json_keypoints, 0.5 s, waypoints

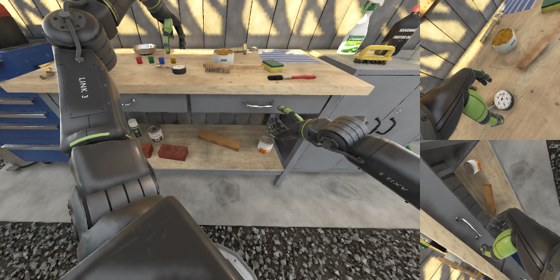R 560 200 839, 44 89 11, 13 5 -99, 34, tips 15 22 124, 21 71 126, 4 71 125, -12 72 122, -28 74 109. L 452 654 1000, 0 -1 -100, -94 -34 0, 82, tips 15 2 124, 24 -95 126, 6 -96 125, -10 -40 66, -21 -39 60. Camera 79 62 1126, 50 52 -69, 72 -70 0
{"right": {"points": [507.1, 92.8, 826.2, 556.7, 198.2, 865.8, 563.7, 201.1, 812.2], "thumb": [15.1, 21.9, 124.2], "index": [20.9, 71.2, 125.5], "middle": [4.1, 70.8, 125.4], "ring": [-12.4, 71.8, 121.8], "little": [-27.5, 74.0, 109.5]}, "left": {"points": [451.6, 654.7, 1120.3, 403.5, 636.2, 1000.5, 499.5, 671.4, 1000.2], "thumb": [15.2, 1.8, 124.2], "index": [24.1, -95.2, 125.5], "middle": [5.9, -95.7, 125.3], "ring": [-10.2, -40.4, 65.8], "little": [-21.1, -39.3, 59.5]}}

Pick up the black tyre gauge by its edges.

{"right": {"points": [506.6, 126.0, 782.5, 563.6, 216.6, 843.0, 574.4, 228.2, 791.5], "thumb": [14.3, 22.2, 124.2], "index": [20.9, 71.3, 124.9], "middle": [4.1, 71.0, 125.4]}, "left": {"points": [451.7, 654.8, 1120.3, 403.7, 636.3, 1000.4, 499.6, 671.4, 1000.1], "thumb": [15.0, 2.3, 124.0], "index": [24.2, -95.3, 125.5], "middle": [5.9, -95.5, 125.3], "ring": [-10.3, -40.6, 65.7], "little": [-21.1, -38.6, 59.7]}}
